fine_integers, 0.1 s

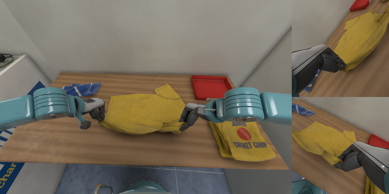R 343 -140 159, -29 36 -89, 95 0 -31, 0, tips 15 39 125, 22 50 125, 4 46 125. L 388 193 138, -10 3 -99, -94 33 10, 0, tips 14 -46 124, 22 -48 125, 4 -46 124. Base. Head 0 50. Camera 137 0 581, 64 0 -77, 0 -100 0
34320,-14039,15861,-19356,-18327,-526,0,1458,3909,12475,2164,4958,12543,403,4583,12503,38792,19349,13772,17722,-25078,-1224,0,1381,-4601,12357,2177,-4837,12506,435,-4567,12402,0,0,0,1,8732

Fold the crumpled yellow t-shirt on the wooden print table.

33694,-13839,15270,-19301,-18215,-356,0,2018,7553,10447,1799,2378,11120,583,3506,11824,37147,19658,11777,17940,-24691,-1543,0,1998,-7836,10558,1777,-2480,11207,510,-3683,11860,-2,2,-1,1,8730
